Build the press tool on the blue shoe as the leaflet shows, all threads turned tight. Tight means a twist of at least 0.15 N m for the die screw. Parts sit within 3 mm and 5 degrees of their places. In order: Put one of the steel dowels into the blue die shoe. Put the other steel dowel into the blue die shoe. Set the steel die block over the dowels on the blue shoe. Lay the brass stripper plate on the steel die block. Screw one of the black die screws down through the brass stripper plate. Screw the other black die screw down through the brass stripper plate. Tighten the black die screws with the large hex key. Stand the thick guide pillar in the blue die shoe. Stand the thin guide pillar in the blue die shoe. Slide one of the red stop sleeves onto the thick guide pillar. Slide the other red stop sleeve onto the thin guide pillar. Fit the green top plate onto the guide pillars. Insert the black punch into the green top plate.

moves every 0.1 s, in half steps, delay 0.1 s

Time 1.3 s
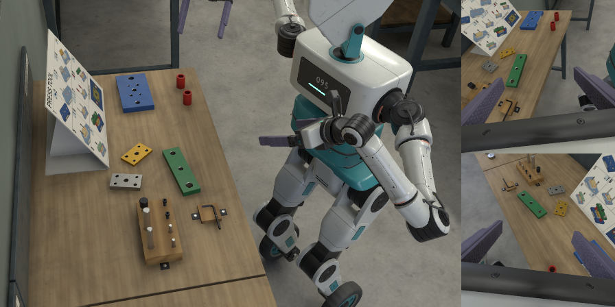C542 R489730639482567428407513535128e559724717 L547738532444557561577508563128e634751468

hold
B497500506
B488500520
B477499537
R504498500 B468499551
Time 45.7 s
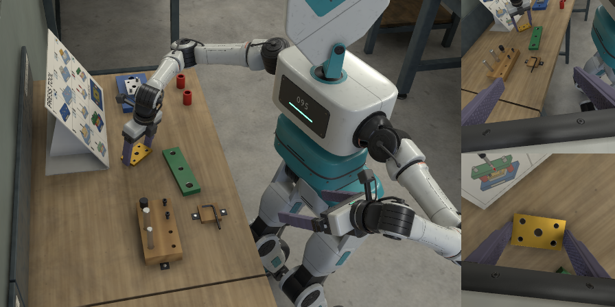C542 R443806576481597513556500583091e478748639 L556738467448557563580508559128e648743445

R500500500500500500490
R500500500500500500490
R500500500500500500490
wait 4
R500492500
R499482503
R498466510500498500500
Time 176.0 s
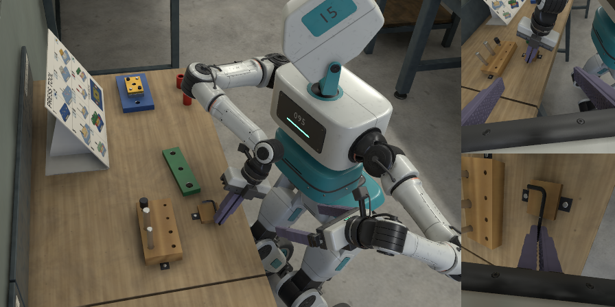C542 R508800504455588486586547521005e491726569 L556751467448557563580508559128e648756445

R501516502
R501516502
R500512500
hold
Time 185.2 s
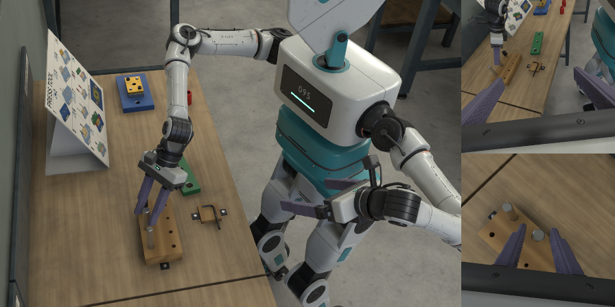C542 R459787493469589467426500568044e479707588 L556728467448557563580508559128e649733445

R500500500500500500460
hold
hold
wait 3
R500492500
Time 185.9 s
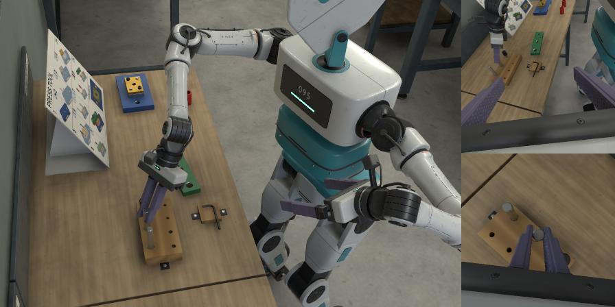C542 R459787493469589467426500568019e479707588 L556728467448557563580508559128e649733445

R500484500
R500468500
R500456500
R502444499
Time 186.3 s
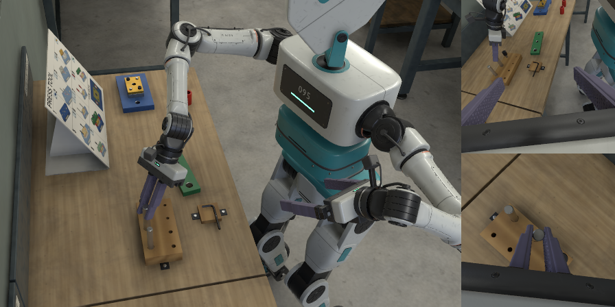C542 R459782493469589467426500568019e480705589 L556728467448557563580508559128e649733445

R500438500
R500438504500502500500
R496444515500504500500
R493454536500508500500
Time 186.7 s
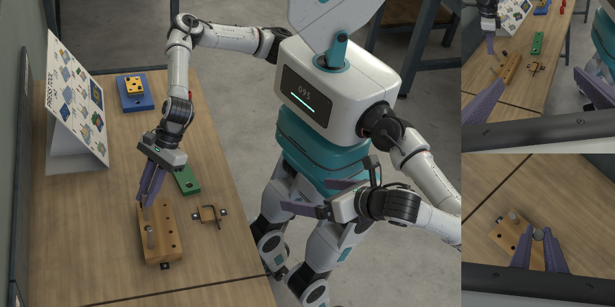C542 R459770494469589467427500568019e480700590 L556728467448557563580508559128e649733445

R488466561498512501500
R482482590500518500500e492476574
R477492612500524500500e493480589
R475498622500526500500e494488597
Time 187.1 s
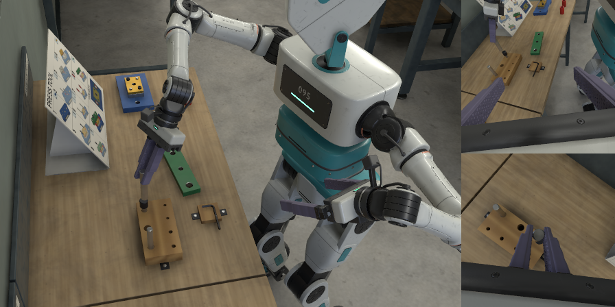C542 R456764510465589470435500576019e479695602 L556728467448557563580508559128e649733445

R476500628501526497500e498496600
R475502631501528497500e505502601
R474502629502528499500e510506599
R476502628503528501500
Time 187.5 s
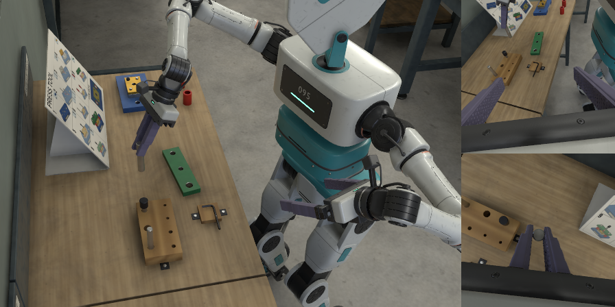C542 R450764538460589477452501588019e479694625 L556728467448557563580508559128e649733445

R475500631502528499500
R475500631502528499500
R475500631502528499500
R475502631500528500500e540538592
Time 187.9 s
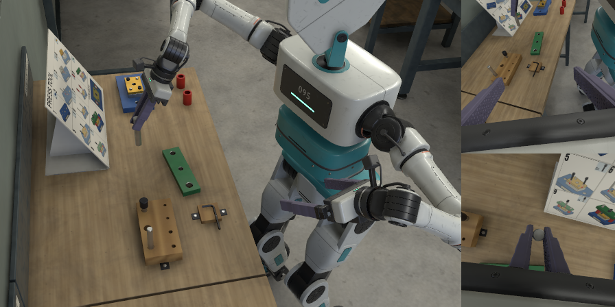C542 R445764566457589486471500596019e483699647 L556728467448557563580508559128e649733445

R475504631500528500500
R475504631503528501500
R475504633503528501500
R475504631502528499500
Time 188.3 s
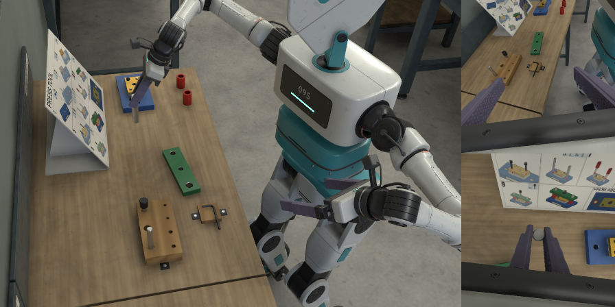C542 R439765594455589495491501600019e493709666 L556728467448557563580508559128e649733445

R475506633502528499500
R475506633503528501500
R476506630503528501500
R476506630502528499500e546554527
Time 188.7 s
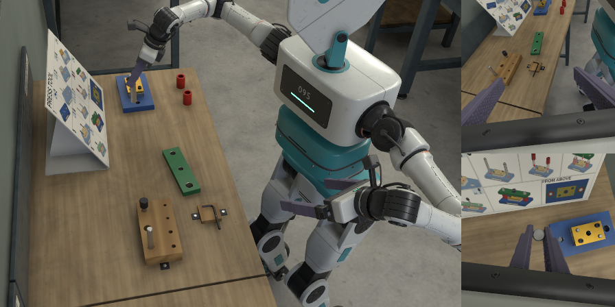C542 R434767623455589505512501599019e505723679 L556728467448557563580508559128e649733445

R477506632500528500500e540550519
R476506630500526500500e536538516
R476506630502526499500e527532510
R478506625503526501500
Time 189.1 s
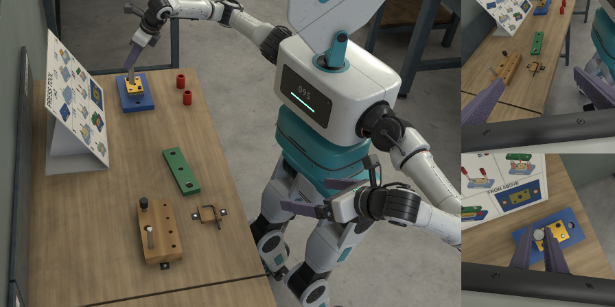C542 R429768651457589513531501595019e514734683 L556728467448557563580508559128e649733445

R480510613503524501500
R483520592503520501500
R487530568503514501500
R493536538503508501500
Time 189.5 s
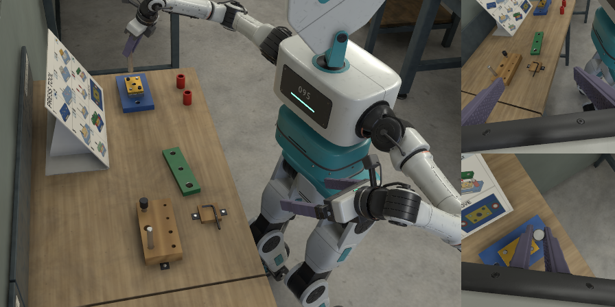C542 R425772673460589521547500588019e518738685 L556728467448557563580508559128e649733445

R499538516500504500500e510510502
R500528504e504514498
R498518501e502506499
R499508498
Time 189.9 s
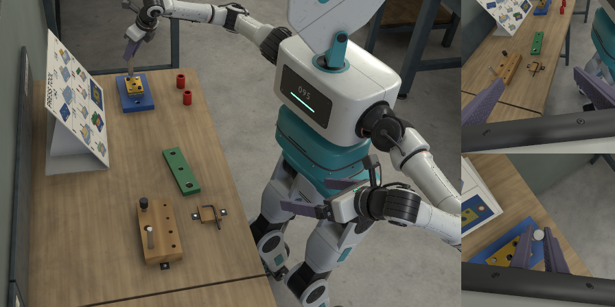C542 R424780677461589522549500587019e520740685 L556728467448557563580508559128e649733445

hold
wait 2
R502500499
R502504499
R502508499
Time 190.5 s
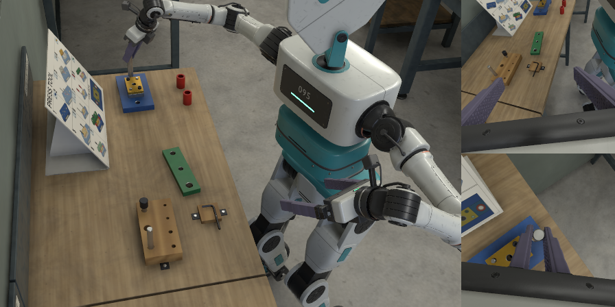C542 R424781677461589522549500587019e520740685 L556728467448557563580508559128e649733445

R502510499
R502510499
R500508500501500502500
R500508500
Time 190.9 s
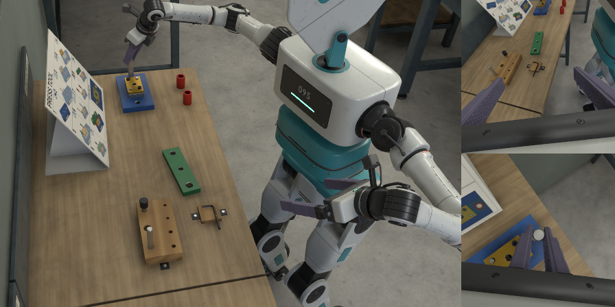C542 R425783677461589522549500587019e521740685 L556728467448557563580508559128e649733445

R500510500
R500510500
R500510500
R502510499
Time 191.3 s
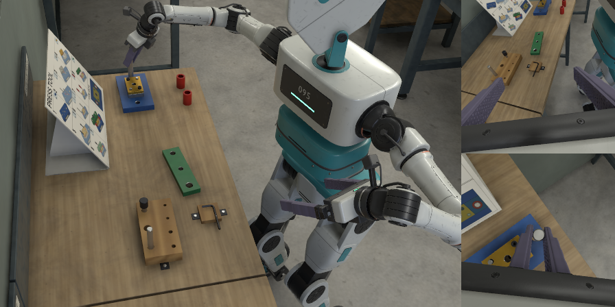C542 R425785677460589522549500587019e521741686 L556728467448557563580508559128e649733445

R502508499
R500508500
R500506500
R500508500
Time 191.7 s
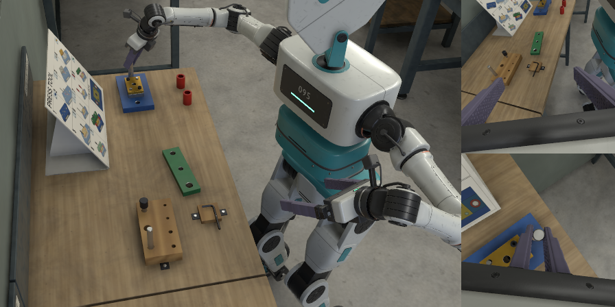C542 R425787677460589522549500587019e522741686 L556728467448557563580508559128e649733445

hold
hold
R498500501500500500500
hold
hold
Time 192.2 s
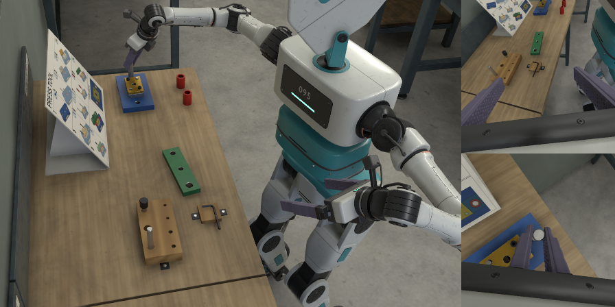C542 R425787677460589522549500587019e522740686 L556728467448557563580508559128e649733445

R500500500
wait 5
R500500500500500500513
hold
hold
hold
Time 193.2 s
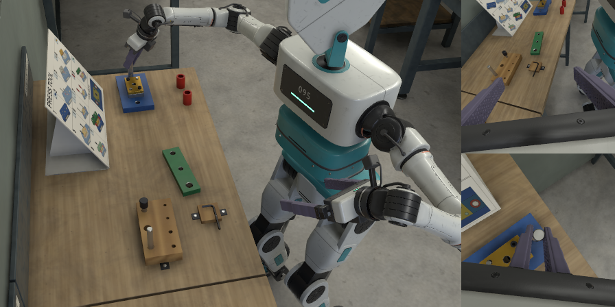C542 R425787677460589522549500587022e522740686 L556728467448557563580508559128e649733445

hold
hold
hold
hold
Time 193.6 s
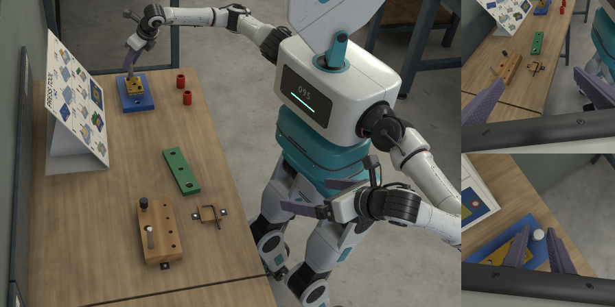C542 R425787677460589522549500587032e522740686 L556728467448557563580508559128e649733445

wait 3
R500496500
R500490500
R502474499
R501458497499500498500
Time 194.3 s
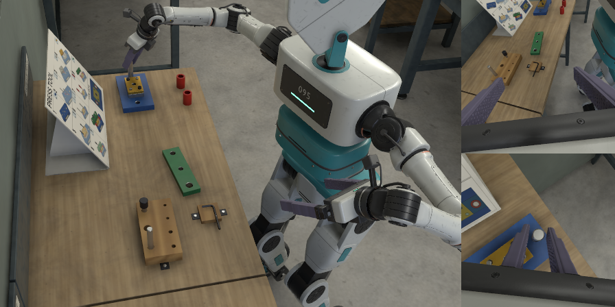C542 R424786677460589522549500587032e522740686 L556728467448557563580508559128e649733445

R501448488499498498500
R505446473500494500500
R510458449500488500500e489496496
R513470423500484500500e487496495
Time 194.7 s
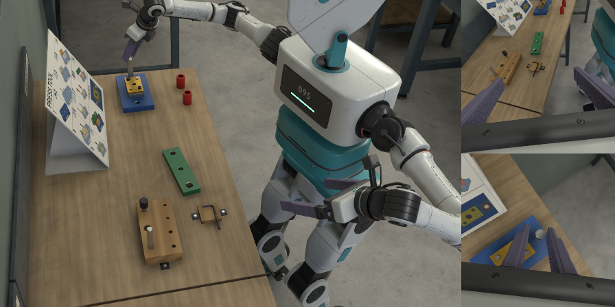C542 R425776674460589521547500588032e520738686 L556728467448557563580508559128e649733445

R516484398500478500500e481488493
R521494380500474500503e479484492
R523496373500472500500
R522498371499472498500
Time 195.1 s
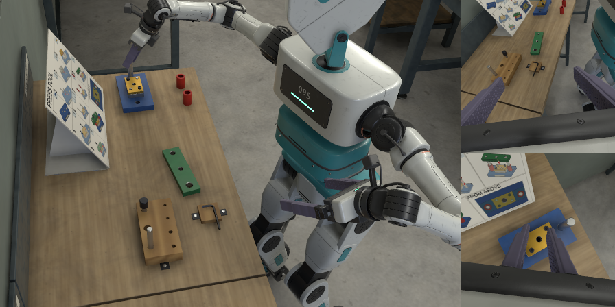C542 R429772653456589515532500595032e516736684 L556728467448557563580508559128e649733445

R524498370499472498500
R524498370499470498500
R524498370497470499500
R522498371497472499500
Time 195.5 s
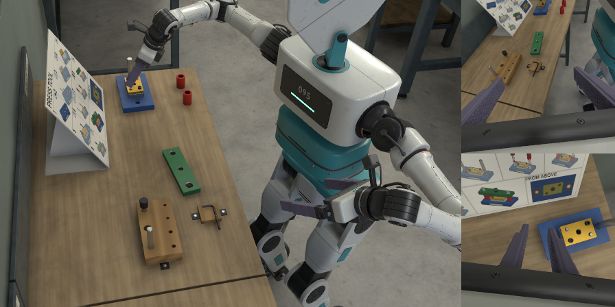C542 R434771624455589506511499599035e507726680 L556728467448557563580508559128e649733445

R524496370498472501500
R524496370498470501500e447436443
R524498372499470498500e449430433
R523494373499472498500
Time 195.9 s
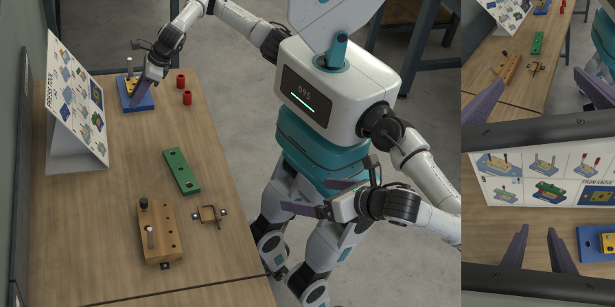C542 R439771596454589496490499599035e495713669 L556728467448557563580508559128e649733445

R524496370497472499500
R524496370498470501503
R522496371498470501500
R524496370497472499500e469468404
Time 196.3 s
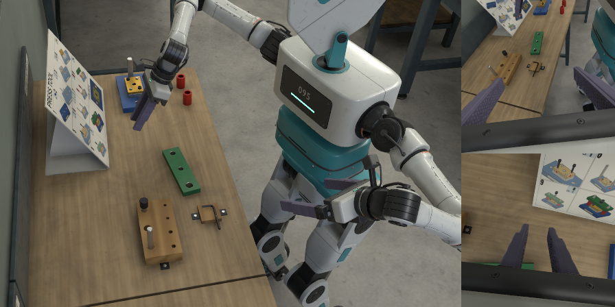C542 R445770568457589487469499595035e484701651 L556728467448557563580508559128e649733445

R524496372497472499500e477472403
R524496372498470501500e481482403
R524494370498470501500e487490400
R524494370498472501500e491496400
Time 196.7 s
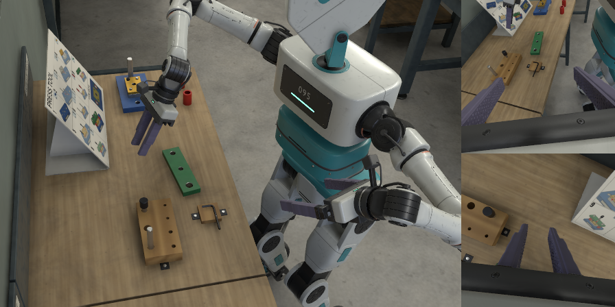C542 R450769539461589478449499586038e479695628 L556728467448557563580508559128e649733445

R524496372498472501500e498502402
R523496373498470501500e504508403
R523494373498470501500e509514401
R523494375498472501503e515518403
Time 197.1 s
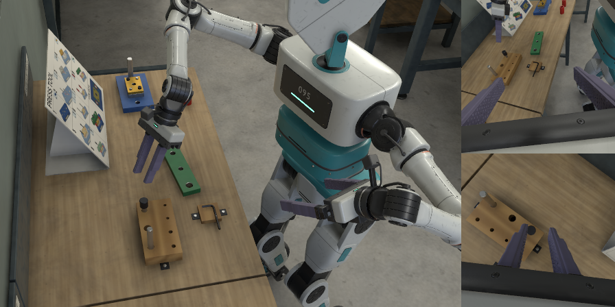C542 R456769511467590470432499573038e478696606 L556728467448557563580508559128e649733445

R522500382498474501500e521524407
R518506392498476501500
R512510417498482501500
R507514444498488501500
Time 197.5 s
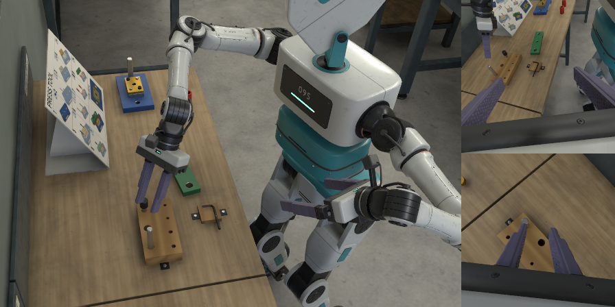C542 R462769485474590464418500558041e483701584 L556728467448557563580508559128e649733445

R500514471496492502500
R498514490
R497508499
hold
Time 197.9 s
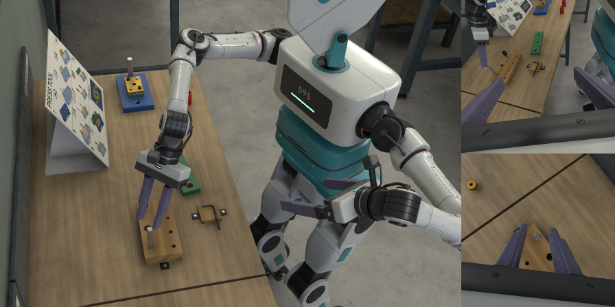C542 R463772477476589461415500552041e485705578 L556728467448557563580508559128e649733445

hold
R498504501
R498512501
R500524500
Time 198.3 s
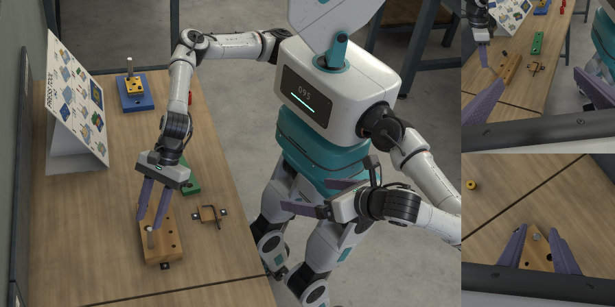C542 R463773477476589461415500552041e485705578 L556728467448557563580508559128e649733445

R500530500
R500534500
R499536498
R500536500
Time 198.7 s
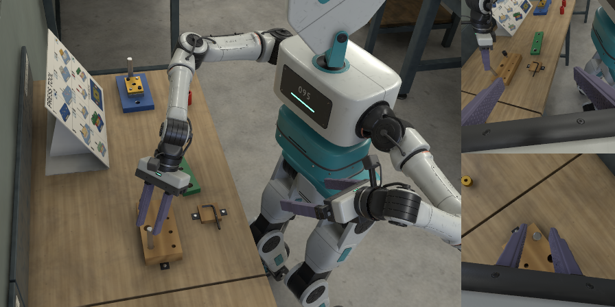C542 R463779477476589461415500552041e484708578 L556728467448557563580508559128e649733445

R498532501
R498526501
R500516500
R500506500
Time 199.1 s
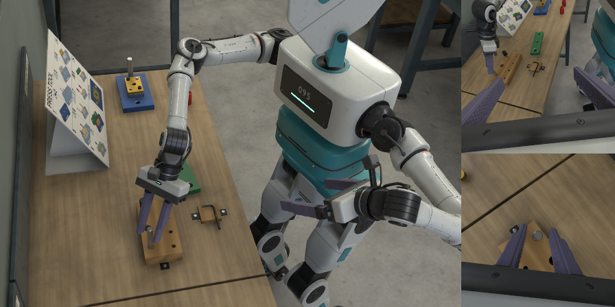C542 R463786477476589461415500552041e484712577 L556728467448557563580508559128e649733445

hold
R500500500500500500460
hold
hold
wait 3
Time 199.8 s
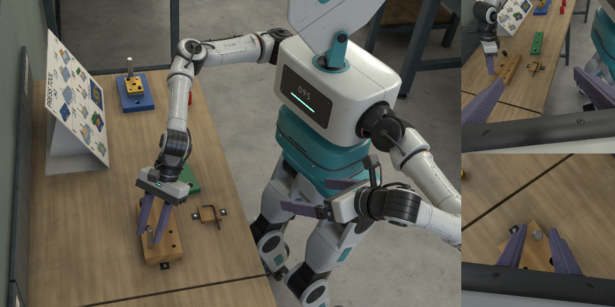C542 R463787477476589461415500552041e484712577 L556728467448557563580508559128e649733445

hold
hold
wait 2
R500492500
R500484500
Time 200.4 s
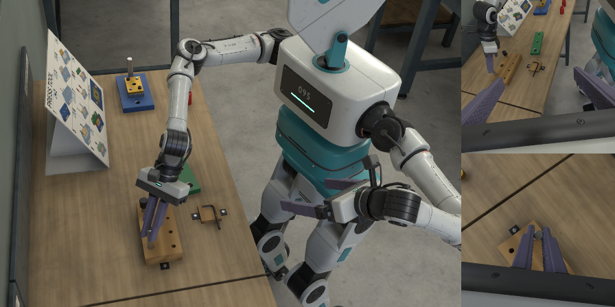C542 R463787477476589461415500552015e484712577 L556728467448557563580508559128e649733445

R500468500
R500456500
R500444500
R499440503
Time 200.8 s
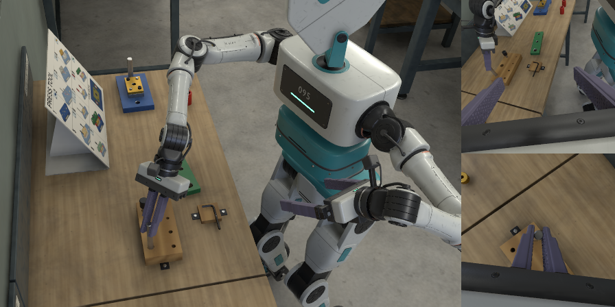C542 R463781477476589461415500552015e484709578 L556728467448557563580508559128e649733445

R497440512500504500500
R494450529500506500500
R491462557500510500500
R485474582500516500500e481462568
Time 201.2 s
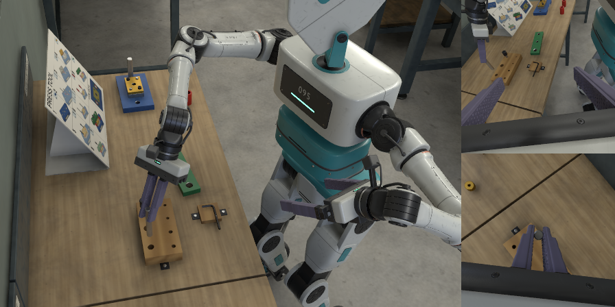C542 R462769480475589462416500554015e484703581 L556728466448557563580508559128e649733445

R481486606502522499500e480464586
R478494623502526499500e481472601
R475498633502526499500e484480609
R476498634502526499500e491486610
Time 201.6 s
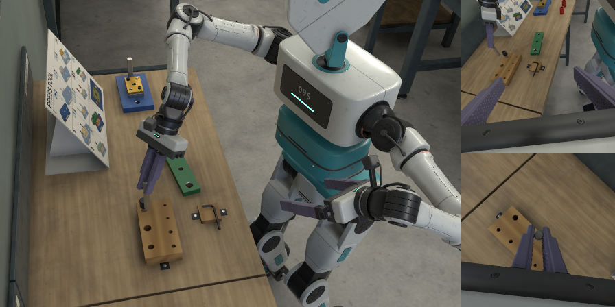C542 R458765502469589466425500567015e479696600 L556728466448557563580508559128e649733445

R476500634502528499500e499492606
R475500633502528499500e505500606
R475500633502528499500e512506607
R476500634502528499500e518514606
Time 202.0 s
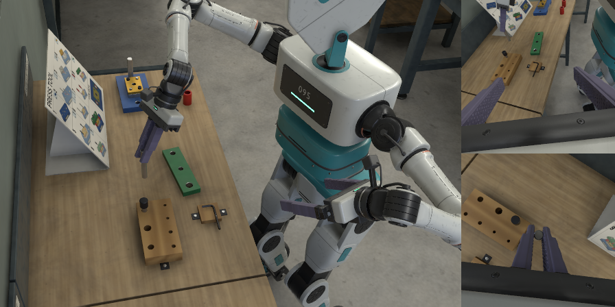C542 R453764531463589472440500580015e479694624 L556728467448557563580508559128e649733445

R476502634502528499500e523522606
R476506634502528499500e529532606
R476512634502528499500e535540600
R476514634502526499500e542550595
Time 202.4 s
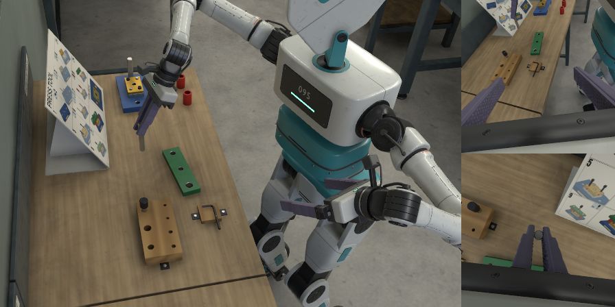C542 R448765560459589480458501591015e484699648 L556728467448557563580508559128e649733445

R476516634502526499500e548556590
R476518634503528501500
R476518634503528501500
R476518634502528499500
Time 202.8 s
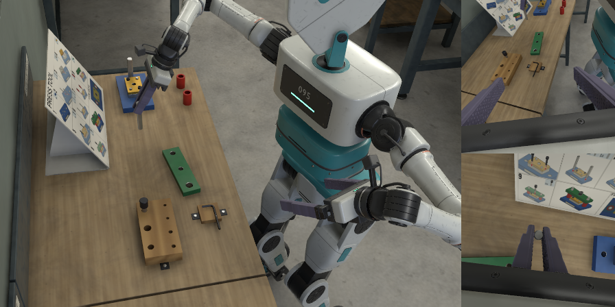C542 R443768589456589489477501597015e494712669 L556728467448557563580508559128e649733445

R476518634502528499500
R478518634502528499500
R480522628502526499500e559566532
R480524615503522501500
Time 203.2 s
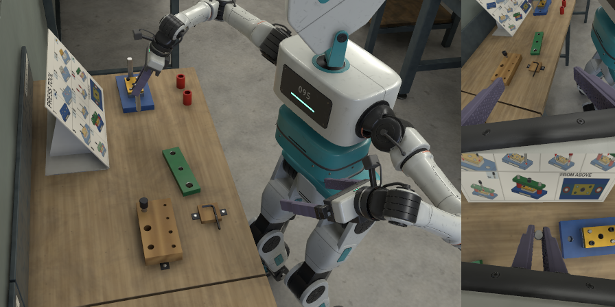C542 R438772618455589498497501600015e508728681 L556728467448557563580508559128e649733445

R484526589503518501500
R490526564502514499500
R494522536
R498516514
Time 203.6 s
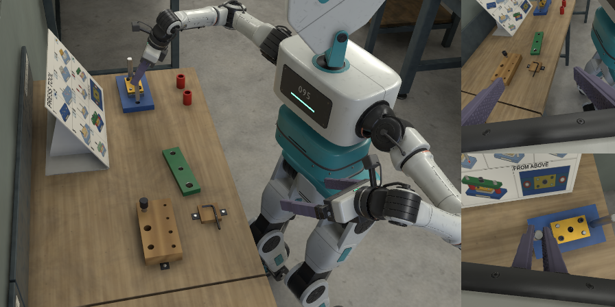C542 R435778638455589505511500599015e518737685 L556728467448557563580508559128e649733445

R500508504
hold
hold
R500500500
R500504500501502502500
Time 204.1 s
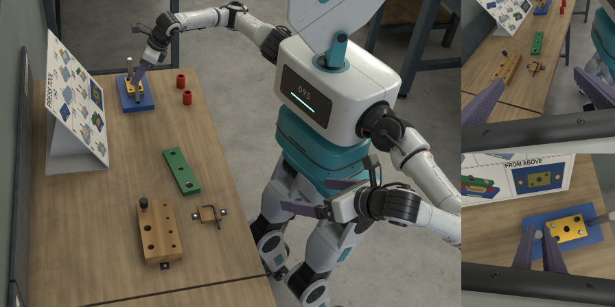C542 R435780640455589505512500599015e519737685 L556728467448557563580508559128e649733445

R500508500
R499510498
R500510500
R500510500
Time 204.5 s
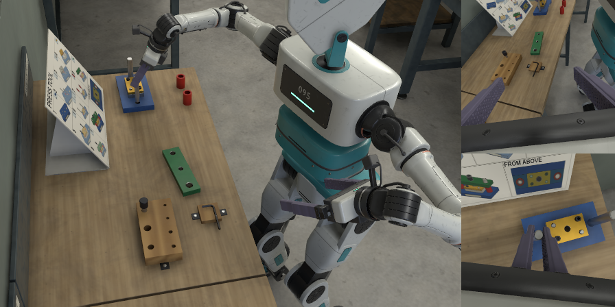C542 R435782639455589506512500599015e519737685 L556728467448557563580508559128e649732445

R500512500
R500510500
R502510499
R502510499
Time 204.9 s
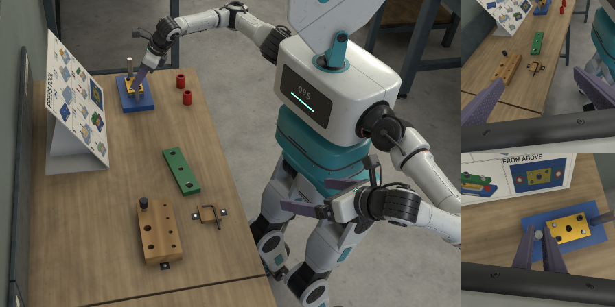C542 R434784639455589506512500599015e520737686 L556728467448557563580508559128e649732445

R500510500e505508502
R500510500e502508499
R500510500
R500508500
